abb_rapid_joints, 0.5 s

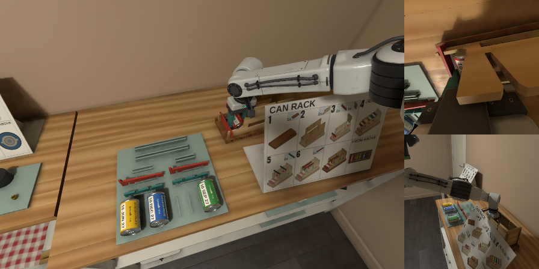R joints 49 84 -117 80 89 -62 40, 898 -181 59, 0 0 -100, -12 -99 0, 54. Torso joints 572. Base. Camera 510 162 606, 56 -27 -79, -43 -90 0
MoveAbsJ [48.6,84.2,-117.5,79.9,88.7,-61.8,40.1], vmax, fine, tool0;
g_MoveTo 53.5;
Set_torso [571.8];
Set_base [0.0,0.0,0.0];

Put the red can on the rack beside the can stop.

MoveAbsJ [48.5,83.9,-117.6,79.7,88.5,-61.7,40.1], vmax, fine, tool0;
g_MoveTo 68.5;
